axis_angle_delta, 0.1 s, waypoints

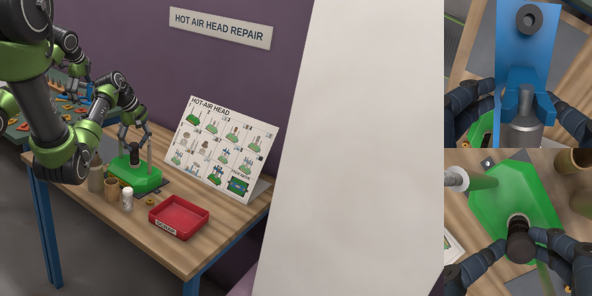R 524 7 140, 0 0 -100, -91 41 0, 22, tips 0 -19 144, 12 19 145, -12 21 146. L 501 273 242, 0 0 -100, 94 35 0, 47, tips 0 33 145, 12 -31 146, -12 -31 146. Base. Camera -155 -822 706, 73 50 -46, 60 -79 10

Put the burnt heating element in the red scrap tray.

right position: 0.1 0.0 3.5; rotation: -0.54 -0.65 0.53 0.1; gripper: 0.7; thumb: 0.0 2.9 -1.6; index: 0.0 -2.3 -0.9; middle: 0.0 -2.6 -1.1
left position: 0.0 0.0 0.2; rotation: -0.15 -0.04 -0.99 1.0; gripper: 3.2; thumb: 0.0 -2.8 -0.8; index: 0.0 2.3 -0.7; middle: 0.0 2.3 -0.8
base: 0.0 0.0 0.0
